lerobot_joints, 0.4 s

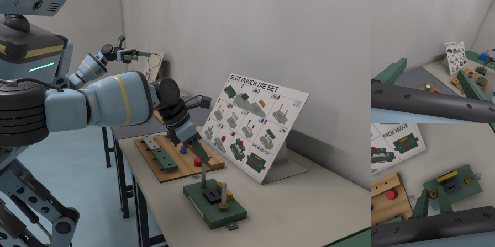R joints 111 44 -90 90 -114 62 42, 662 -245 923, 51 8 -86, 17 -99 0, 21. L joints 6 49 59 107 115 -62 134, 421 552 1109, 89 -44 -7, -44 -90 -4, 110. Torso joints 412. Camera 596 -922 1260, 3 94 -34, 100 -4 -2
{"right_j1.pos": 111.4, "right_j2.pos": 44.0, "right_j3.pos": -90.4, "right_j4.pos": 89.7, "right_j5.pos": -113.6, "right_j6.pos": 62.2, "right_j7.pos": 41.9, "right_grip.pos": 19, "left_j1.pos": 6.2, "left_j2.pos": 49.2, "left_j3.pos": 59.3, "left_j4.pos": 107.1, "left_j5.pos": 114.6, "left_j6.pos": -61.5, "left_j7.pos": 134.2, "left_grip.pos": 100, "t1.pos": 412.3}

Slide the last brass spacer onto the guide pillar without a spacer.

{"right_j1.pos": 110.4, "right_j2.pos": 43.7, "right_j3.pos": -90.7, "right_j4.pos": 89.8, "right_j5.pos": -114.9, "right_j6.pos": 61.6, "right_j7.pos": 43.2, "right_grip.pos": 0, "left_j1.pos": 6.2, "left_j2.pos": 49.2, "left_j3.pos": 59.3, "left_j4.pos": 107.1, "left_j5.pos": 114.6, "left_j6.pos": -61.5, "left_j7.pos": 134.2, "left_grip.pos": 100, "t1.pos": 412.3}
